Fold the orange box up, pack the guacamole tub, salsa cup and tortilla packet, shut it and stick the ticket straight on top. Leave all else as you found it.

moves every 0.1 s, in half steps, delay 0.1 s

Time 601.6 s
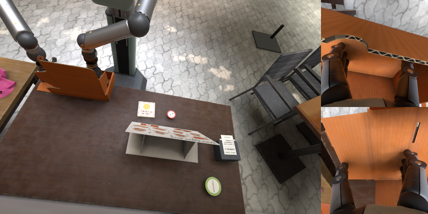C561 R367716396497600500600503493126t500424645i523574647m500574647r477574647e332601444 L428718400499599483600502508126t500577645i523425646m500426647r477426647e492610412

R483470504501500502500t500509500i500491500m500491500r500491500 Lt500494502
R466474504499500496500t500510500i500490500m500491500r500491500 Li500502501
R457480505499500491500t500509500i500490500m500490500r500490500 Lt500493503
R457482505500500490500t500508499i500490499m500490499r500490499
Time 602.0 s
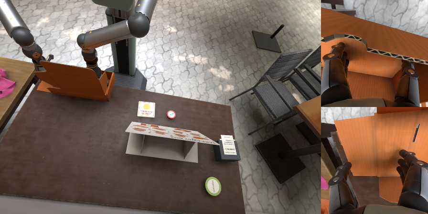C561 R362711397498600500600502493109t500436646i523562647m500562647r477562647e326599449 L428718400500599483600502508126t500577644i523425646m500426647r477426647e492610412

R457484505500502490500t500506499i500489499m500489499r500489499 Li500503501
R458482502499502488500t500506499i500489500m500489500r500489500 Lt500492503
R459484494499500488500t500507499i500489500m500489500r500489500e477490523 L504514502
R461488486498500489500t500508500i500489500m500489500r500489500 Li500503501
